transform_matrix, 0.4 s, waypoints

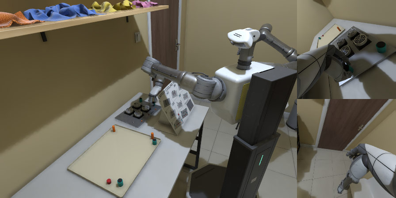R 427 -523 361, 0 0 -100, 100 0 0, 104, tips 9 -10 133, 25 112 135, 7 113 135, -11 113 131. L 624 251 40, 0 0 -100, 45 -89 0, 19, tips 16 -32 134, 26 -66 135, 7 -68 135, -11 -46 60. Base. Camera -539 856 819, 78 -38 -49, -46 -89 -5
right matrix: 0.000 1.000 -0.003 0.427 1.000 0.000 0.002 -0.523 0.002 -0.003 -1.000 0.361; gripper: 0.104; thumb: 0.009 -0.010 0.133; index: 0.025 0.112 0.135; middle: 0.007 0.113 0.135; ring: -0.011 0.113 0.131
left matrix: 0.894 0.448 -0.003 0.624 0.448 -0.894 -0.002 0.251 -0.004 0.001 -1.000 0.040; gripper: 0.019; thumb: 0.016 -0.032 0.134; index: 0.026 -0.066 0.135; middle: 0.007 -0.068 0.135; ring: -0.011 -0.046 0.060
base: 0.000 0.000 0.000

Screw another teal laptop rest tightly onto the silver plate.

right matrix: 0.000 1.000 -0.003 0.427 1.000 0.000 0.001 -0.523 0.001 -0.003 -1.000 0.361
left matrix: 0.999 0.053 -0.002 0.622 0.053 -0.999 -0.001 0.251 -0.002 0.001 -1.000 0.040; gripper: 0.004; thumb: 0.016 -0.049 0.129; index: 0.025 -0.061 0.133; middle: 0.006 -0.062 0.132; ring: -0.011 -0.045 0.061
